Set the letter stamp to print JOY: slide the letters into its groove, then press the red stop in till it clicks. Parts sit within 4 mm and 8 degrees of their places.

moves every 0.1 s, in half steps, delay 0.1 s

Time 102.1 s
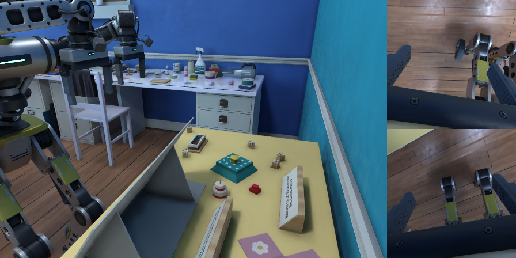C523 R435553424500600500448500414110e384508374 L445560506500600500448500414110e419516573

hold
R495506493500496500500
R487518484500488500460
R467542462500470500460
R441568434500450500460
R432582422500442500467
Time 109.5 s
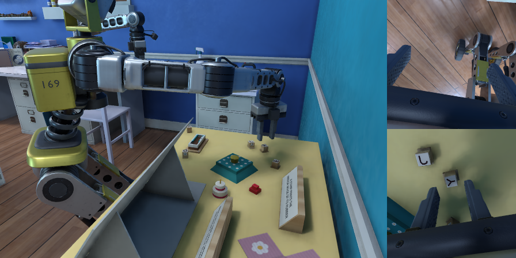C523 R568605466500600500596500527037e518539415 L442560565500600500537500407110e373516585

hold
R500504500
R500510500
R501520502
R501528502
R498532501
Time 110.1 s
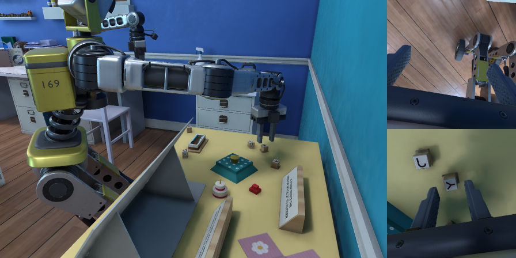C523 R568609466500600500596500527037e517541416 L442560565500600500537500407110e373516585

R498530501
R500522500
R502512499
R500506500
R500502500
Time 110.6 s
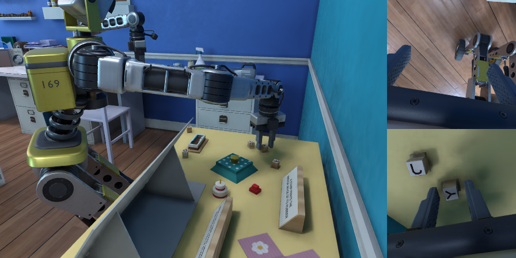C523 R567614466500600501596500527037e517544417 L442560565500600500537500407110e373516585

hold
R500500500500500500463
hold
hold
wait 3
R500492500
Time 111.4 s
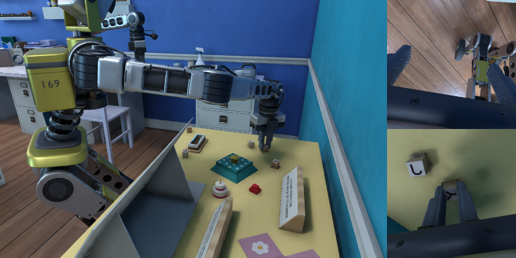C523 R567614466500600501596500527017e517544417 L442560565500600500537500407110e373516585

R500480500500498500500
R496460500499492498500
R485442500497482499500
R465432504497460499500
R443432505497438499500e502456458
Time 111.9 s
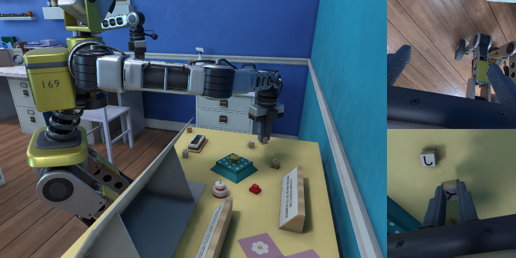C523 R565604466501600500593499537017e517540414 L442560565500600500537500407110e373516585

R431436506497422499500
R424444506497416499500
R423464507497412497500
R423484507495412498500
R424496506493412499500e497492482
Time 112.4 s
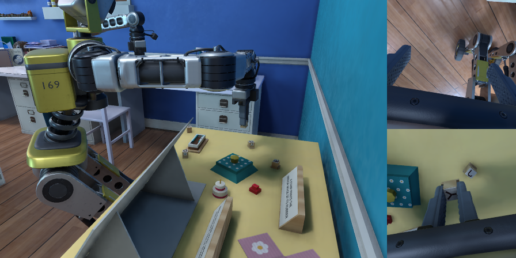C523 R543590468505600499533500594017e517531401 L442560565500600500537500407110e374517585

R424500506493414499500e498490490
R423502507493414499500e498492490
R424508506493414499500e499498498
R424518506491414499500e501500502
R423530507489414500500
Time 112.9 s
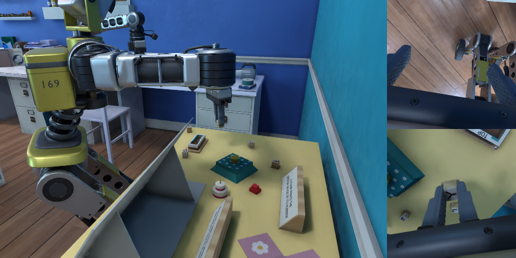C523 R522592470509600497453507588017e516530400 L442560565500600500537500407110e374517585

R425538508489414500500
R427542507491416499500
R439542504492430501500
R454538504494450501500
R475528502496472500500
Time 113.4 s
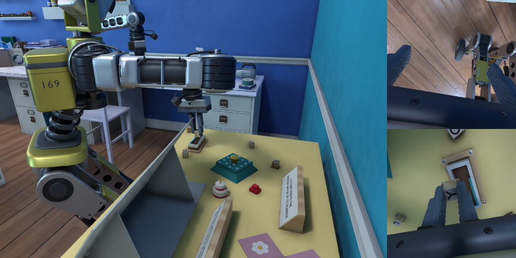C523 R505603472512599496408513537017e517534406 L442560565500600500537500407110e374517585

R492516501498490501500
hold
R500502500
hold
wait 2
R502504499
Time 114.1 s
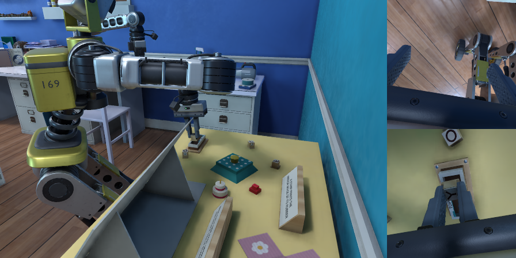C523 R504605472512599496406513533017e517535407 L442560565500600500537500407110e374517585

R501508497
R501510497
R500510500
R498508501
R496508502
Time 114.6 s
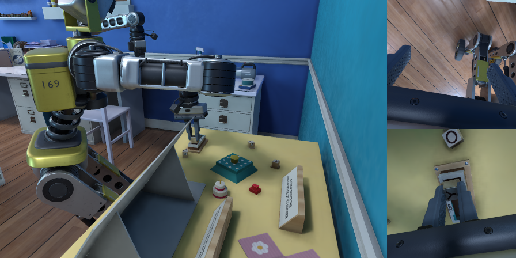C523 R504607471512599496406513533017e517537406 L442560565500600500537500407110e374517585

R498508501502500506500
R503508501505500513500
R502508499507500517500
R502508499506500515500
R502508499
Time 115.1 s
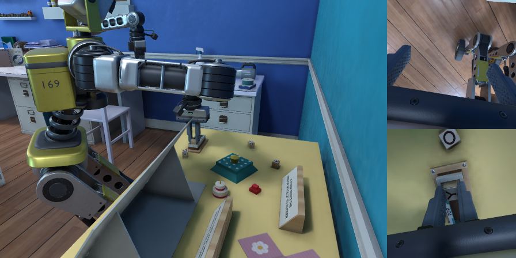C523 R504609472501600500406501533017e517539402 L442560565500600500537500407110e374517585

R500506500
R500504500
R500504500501500502500
hold
R500504500500500500500
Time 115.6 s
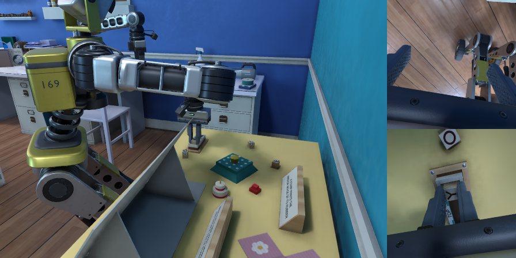C523 R504610472500600500406500533017e516539402 L442560565500600500537500407110e374517585

hold
R501504502
R502502506
R506502519
R511502530
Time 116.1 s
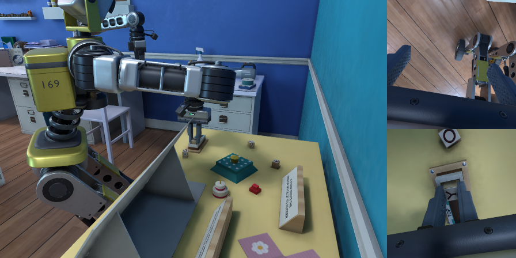C523 R505610473500600500406500533017e517539404 L442560565500600500537500407110e374517585

R513502540
R514502544e505494542
R514502542e503496542
R515502539
R511502530
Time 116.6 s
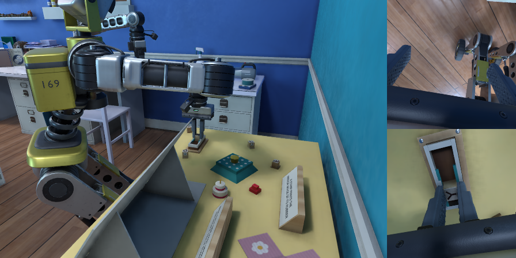C523 R508610484500600500406500533017e518539414 L442560565500600500537500407110e374516585

R506502519
hold
R501502502500500500520
hold
hold
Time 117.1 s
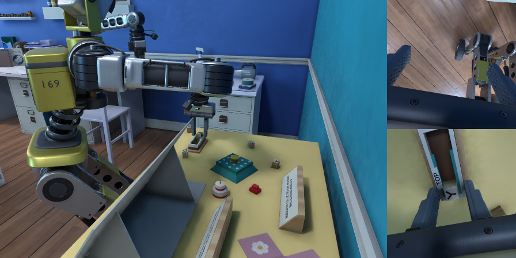C523 R509610487500600500406500533037e518540417 L442560565500600500537500407110e373516585

hold
R502490499
R501478497
R498460494500504500500
R495448489500514500500
R487456475500534500500
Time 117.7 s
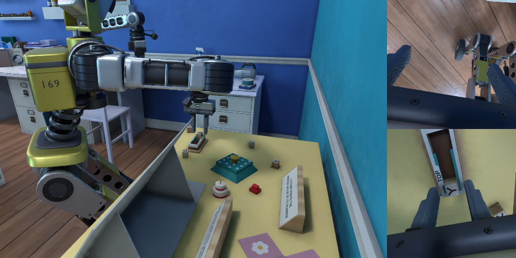C523 R509604486500600500407500536037e518536414 L442560565500600500537500407110e373516585

R479474457500554500500
R473488442500570500500
R470498435498580501500e494492444
R469506433498584501500
R470510435500582500500
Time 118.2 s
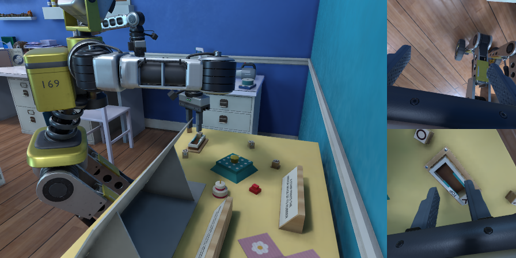C523 R502599472500600500443500582037e516534400 L442560565500600500537500407110e373516585

R472522438500578500500
R475530446498570501500
R482526462498548501500
R490514481500526500500
R495506493
